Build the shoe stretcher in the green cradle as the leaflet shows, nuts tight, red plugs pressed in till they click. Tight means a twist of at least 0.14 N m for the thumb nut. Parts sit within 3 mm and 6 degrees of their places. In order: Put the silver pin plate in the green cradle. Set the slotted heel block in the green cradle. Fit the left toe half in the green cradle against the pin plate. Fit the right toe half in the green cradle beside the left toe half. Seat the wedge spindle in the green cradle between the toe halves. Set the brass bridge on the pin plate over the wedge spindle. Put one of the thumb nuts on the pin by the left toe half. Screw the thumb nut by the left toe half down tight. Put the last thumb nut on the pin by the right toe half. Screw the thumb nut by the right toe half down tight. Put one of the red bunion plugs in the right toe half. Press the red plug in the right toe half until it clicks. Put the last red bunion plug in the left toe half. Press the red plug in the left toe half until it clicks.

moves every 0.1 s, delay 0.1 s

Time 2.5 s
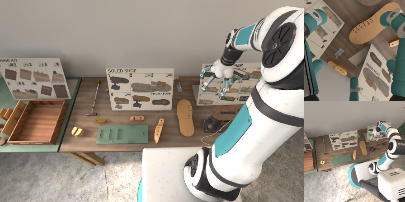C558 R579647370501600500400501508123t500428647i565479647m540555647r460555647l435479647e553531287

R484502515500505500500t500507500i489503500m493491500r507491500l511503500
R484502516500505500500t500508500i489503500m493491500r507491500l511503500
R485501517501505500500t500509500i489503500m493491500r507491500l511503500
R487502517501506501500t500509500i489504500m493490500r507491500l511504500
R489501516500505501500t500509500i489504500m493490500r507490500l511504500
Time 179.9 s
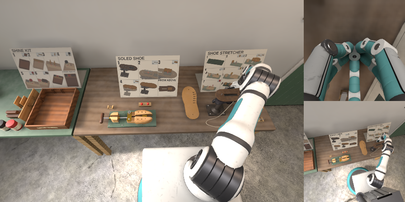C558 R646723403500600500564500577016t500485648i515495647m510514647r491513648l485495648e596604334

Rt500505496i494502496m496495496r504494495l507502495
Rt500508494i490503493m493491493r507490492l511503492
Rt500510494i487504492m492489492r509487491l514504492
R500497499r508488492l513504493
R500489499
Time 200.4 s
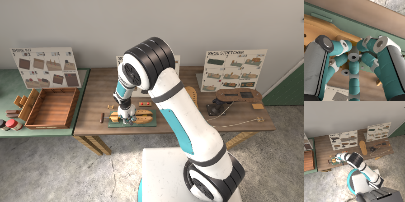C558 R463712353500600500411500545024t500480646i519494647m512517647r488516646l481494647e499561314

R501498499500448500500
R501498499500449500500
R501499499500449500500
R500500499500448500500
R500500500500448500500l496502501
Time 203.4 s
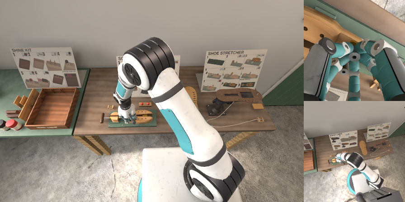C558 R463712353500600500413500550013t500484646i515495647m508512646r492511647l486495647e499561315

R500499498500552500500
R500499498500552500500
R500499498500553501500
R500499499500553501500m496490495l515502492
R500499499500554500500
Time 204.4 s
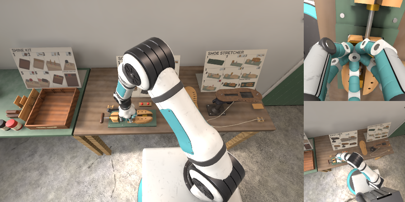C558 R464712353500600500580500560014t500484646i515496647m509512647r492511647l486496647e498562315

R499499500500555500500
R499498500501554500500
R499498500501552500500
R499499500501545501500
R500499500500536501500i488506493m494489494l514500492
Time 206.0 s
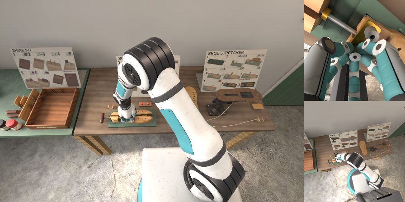C558 R463712353500600500598500478017t500483646i517499647m510515647r490513647l485495647e499561315

R501500499500445500500t500498500
R501499499500446500500t500499500r500502499l498499500
R501498499500446500500t500501500i501500500
R501499499500446500500r501500500
R500499500500447500500m503499501
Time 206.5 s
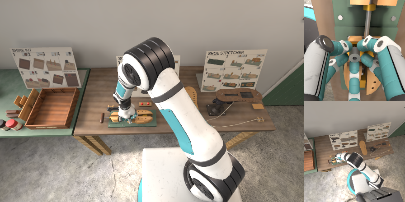C558 R463712353501600500571500570022t500481646i520494646m509517646r489515646l483494646e499561314

R500500500500448500500
R500500500500448500500m504500502r500499500
R502499499499448500500m501500500
R502498499500448500500l501501500
R501499499500448500500
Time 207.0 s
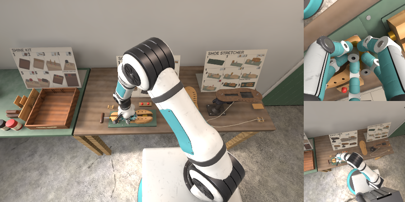C558 R463712353500600500482500598022t500482646i520494646m512516647r490515647l482494646e499561315

R500499499500448500500t500499500r499502500l498500500
R500499500500448500500r499504500
R500500500500448500500r500506501
R501500499500448500500
R501499499500448500500r500501500
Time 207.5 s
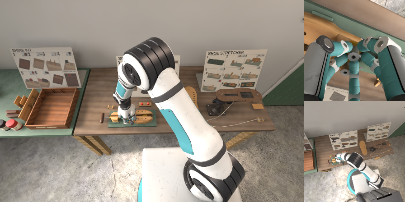C558 R463712353500600500409500541023t500481646i520494646m512516646r488516646l481494646e499561315

R501498499500448500500t500499500
R501499499500448500500t500499501r500499500
R500499499500448500500
R500500500500448500500
R500500500500448500500l495503502
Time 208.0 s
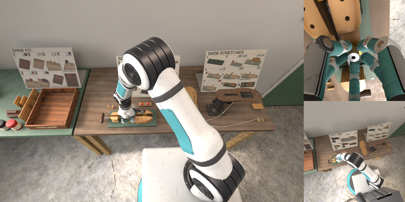C558 R463712353500600500414500449024t500480647i520494646m512516646r488517646l484492645e499561315

R501499499500448500500l499501501
R501498499500448500500
R501498499500448500500l501499500
R501499499500448500500t500501500l502500500
R501499499500454500500t500505500i496501500m498497500r502497500l505501500
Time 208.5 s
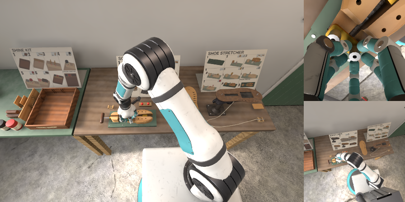C558 R463712353500600500493500400024t500480647i520494646m512516646r488516647l481494647e499561315

R501499499500462500500t500506500m497497500r503496500l506502500
R501499499500477501500t500506499i495501500m497497500r503496500l506502499
R501499499500493501500t500502499i495501500m497496500r503496500l506502499
R501499499500509500500t500500499i499500500m500500499r503496500
R501499499500522500500t500502499i498500499m499498499r501498499l503501499
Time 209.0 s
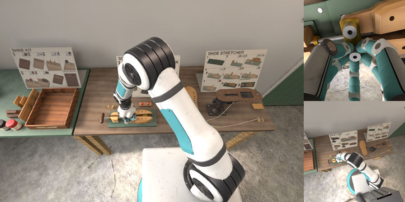C558 R463712353500600500547500412016t500484647i516495647m510514647r491513647l486496647e499561315

R501500499500534500500t500506497i493502496m496495496r503495496l507502495
R501500499500545500500t500509496i490504494m494492495r504493494l510502494
R501499499500550500500i489505494m494492495r505492495l511502494
R501499499500551500500t500509496i489505494m494491495r505491495l512502494
R501499499500552500500t500509495i488506493m493490494r506490494l513502493
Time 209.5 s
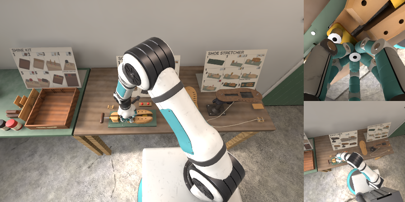C558 R463712353500600500483500402014t500485647i515494647m509513646r492512646l487496647e499561315

R501499499500552500500
R501499499500552500500
R501499499500552500500m494491494
R500499498500552500500
R500499498500552500500
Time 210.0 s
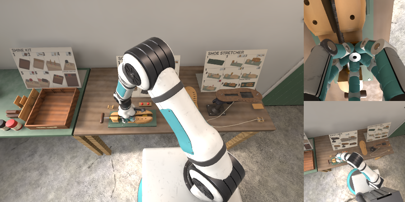C558 R463712353500600500409500458013t500485647i515495646m509513646r492511646l487496647e499562315

R501499499500552500500m494491495l514500492
R500499499500552500500
R500499498500551500500
R500499498500551501500
R500499499500552501500
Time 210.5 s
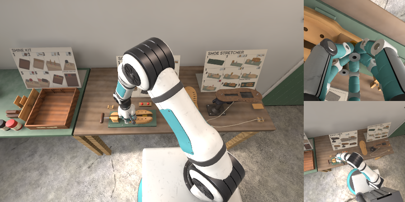C558 R463712353501600500414500550013t500485647i515495646m508512646r491511646l486496647e498562314

R500499499500552500500
R500499499500553500500
R499499499500553501500t500510495m496491494r506491494
R499499499500554501500
R499499499500554500500
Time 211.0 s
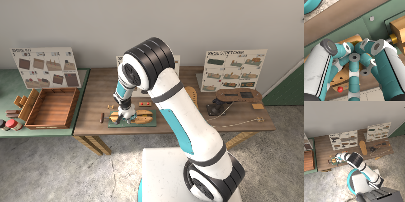C558 R464712353500600500493500600013t500485646i515495646m508513646r491511646l486495647e498562315

R499499499500554500500
R499499500501554500500
R500499500500555501500m494491495r506489493l515501492
R500499500500555501500
R500499500500554500500
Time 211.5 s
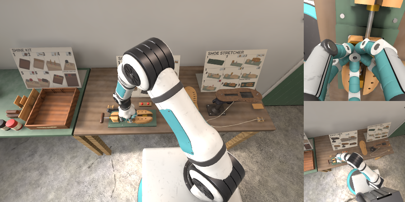C558 R464712353501600500580500560014t500486646i515496646m509513646r491512646l487496647e498562315

R500499500500554500500
R500499500500554501500
R500499500501549500500
R500499500500540500500
R500500499500527500500t500508496i490508494m493490494
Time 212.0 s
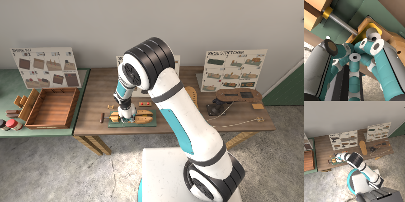C558 R463712353500600500594500467014t500486646i514494646m510513647r492512646l487496647e498562315

hold
R501499499
hold
hold
R501499499500499501500t500506497i492503496m495493496r504493496l509501495
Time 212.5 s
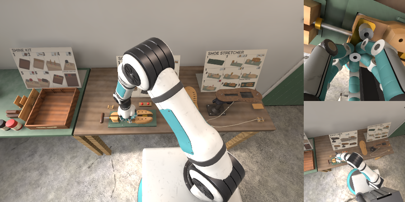C558 R463712353500600500584500446014t500486647i515496647m509513647r491512646l487495646e498562315

R501499499500496501500t500501499i498501499m499498499r501498499l502500499
R501499499500486500500t500499500i501500500m501500500r500501500l499500500
R500499499500475500500m501501500r500501500
R500499499500462500500t500499500i501499500r500501500l499500500
R500499500500453500500i501497500m501501500r500501500
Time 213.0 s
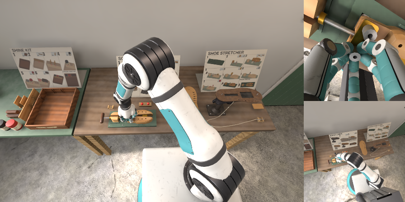C558 R463712353500600500593500464017t500484647i517498647m510515647r490512647l486495647e499562315

R500500500500448500500t500496500i504495500m502503500r498503500l496499500
R501500499500447500500i504494500
R501499499500448500500i502498500r499503499
R501499499500448500500m501500500
R501499499500448500500m500499500r500501500l498500500
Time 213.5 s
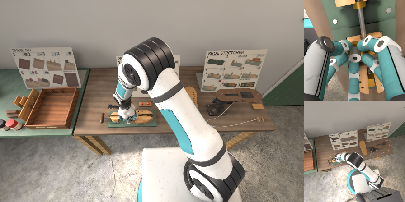C558 R463712353500600500590500544023t500480647i520494647m512517647r488515647l483494647e499562315

R500499500500448500500l499500500
R499499501500448500500m504499501
R500500500499448500500m506500501
R501500499499448500500m503500501
R501499499500448500500
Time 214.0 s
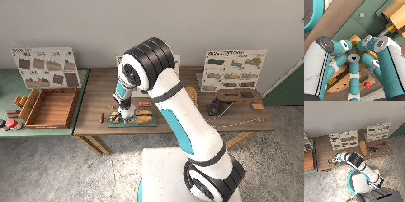C558 R463712353500600500505500600024t500480647i520494647m510517647r488516646l481494647e499562315

R501499499500448500500m501500500
R501498499500448500500
R499499500500448500500r503503501
R499500500500447500500r502505502
R500500499500447500500r502506502
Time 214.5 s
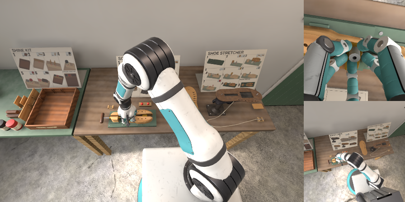C557 R463712353500600500428500569023t500480647i520494647m512516647r486511645l481494647e498562315

R501499499500448500500r501502500
R501498499500448500500
R501499499500448500500r499499500
R500499500500448501500r499499500l498503500
R500500500500448500500l496503501
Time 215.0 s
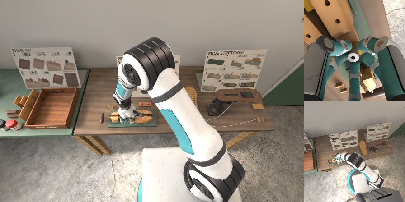C558 R463712353500600500405500470025t500480647i520494647m512516647r489517647l484491646e498561315

R499500500500448500500
R500500499500448500500l497502501
R501498499500448500500t500501500i499500500m499500500r501499500l500501500
R502498499500454500500t500505500i496501500m497497500r503496500l504501500
R501499499500462500500t500506500i495501500m497496500l505501500
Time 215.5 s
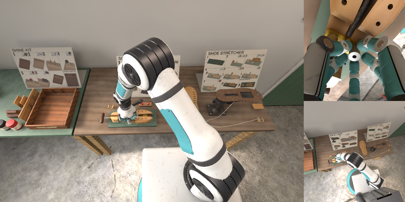C558 R463712353500600500470500404024t500480647i520494647m512516647r488516647l481494647e499562315

R501499499500476500500t500506500i495502500m497496500r503495500l505501500
R501499499500492500500t500500499i495502500m497495500r504495500l505502500
R501499499500509500500t500500499i499500500m499499500r504495500l505502500
R501499499500522500500t500504499i497500499m499498499r502498499l502500499
R501500499500535501500t500508497i493502496m496495496r504495496l506501496
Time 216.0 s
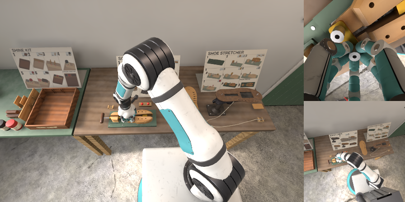C558 R463712353500600500502500400016t500483647i516495648m509513648r491512648l486496648e499562315

R501500499500547501500t500511496i489505494m494492495r505492494l509502494
R501500499500552500500t500510495i488506493m494492495r505491494l510502494
R501499499500552500500t500510495m494491494r505490493l511501494
R501499499500552500500t500511494i487506492m493489493r506488492l513501493
R501499499500552500500
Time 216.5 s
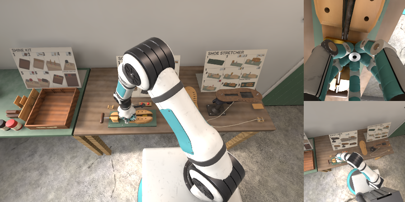C558 R463712353500600500428500431013t500485648i515494647m508512647r492511647l486497646e499562315

R501499499500552500500
R501499499500552500500i487507492l513499493
R501499499500552500500
R500499499500552500500
R500499498500552501500
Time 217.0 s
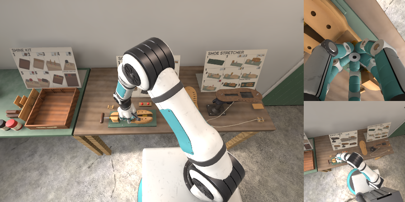C558 R463712353500600500402500520013t500485647i515495647m508512646r492511647l486496646e499562314

R500499498500552501500
R500499499500553500500i488506493m496490494
R500499499500554500500
R500500499500555501500
R500499499500555501500
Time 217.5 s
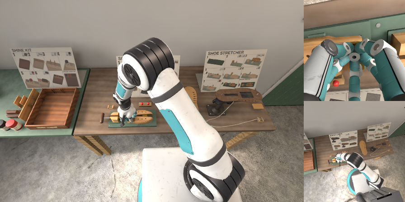C558 R463712353501600501461500592013t500485647i515495647m508512646r492511647l486496647e498562315

R500499499500554501500
R499499499500554501500
R499499499500554501500
R499499499500555500500i489507493m493491494r506487492l514498493
R499500499500555500500
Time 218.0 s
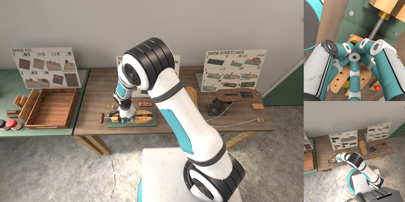C558 R463712353500600500557500582013t500485647i514494647m511510646r493513647l486498646e498562315

R500500500500551501500i489509493m490493494r502484492l514498493
R500499500500543501500
R500499500500532501500
R500499500500517500500i489510493m489492493r501483491
Ri490510493m487493493l514498493
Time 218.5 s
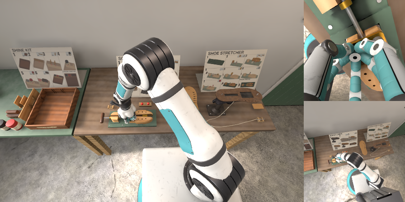C558 R463713353500600500599500513014t500486647i514494647m512510647r493513647l487497646e498562315

hold
Ri491511493m486494493r504484492l514496493
R500499499500501501500t500512493i487512490m483491490r507481488l518497490
R500499499500503501500t500513493i485512489m482490489r509480487l520498489
R500499499500508500500m481490489r509479486
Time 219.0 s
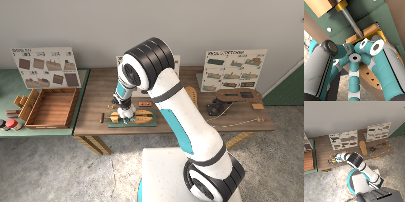C558 R463713353500600500600500508013t500486647i514495646m511511647r491512647l486497646e498562315

R500499499500515500500
R501499499500522500500r508480487l520497489
R501499499500527500500
R501499499500528500500i486513489m480491488l521497488
R501500499500529500500i488515490m479491488r508478486l518502488
